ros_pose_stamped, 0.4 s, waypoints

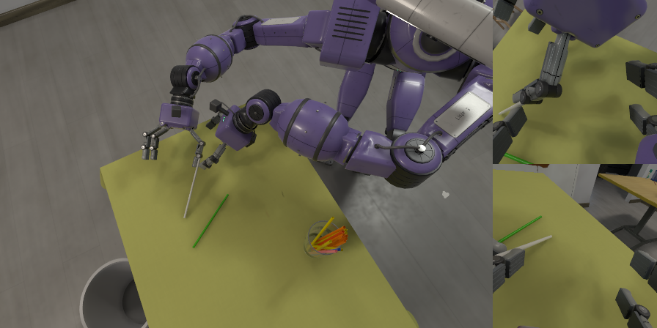R 585 -562 77, 90 11 -41, 13 -99 1, 128. L 503 -485 62, 26 -60 -75, -96 -11 -25, 128. Camera 826 -214 835, -37 -18 -91, -32 95 -5
right_pose: {position: {x: 0.5850, y: -0.5622, z: 0.0772}, orientation: {x: -0.838, y: -0.058, z: -0.542, w: 0.030}}
right_gripper: {position: 0.1275}
left_pose: {position: {x: 0.5026, y: -0.4847, z: 0.0618}, orientation: {x: 0.670, y: -0.653, z: 0.326, w: 0.134}}
left_gripper: {position: 0.1280}

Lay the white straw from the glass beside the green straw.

right_pose: {position: {x: 0.5661, y: -0.5615, z: 0.0528}, orientation: {x: -0.874, y: -0.078, z: -0.479, w: -0.011}}
right_gripper: {position: 0.1274}
left_pose: {position: {x: 0.4820, y: -0.4841, z: 0.0426}, orientation: {x: 0.684, y: -0.626, z: 0.292, w: 0.237}}
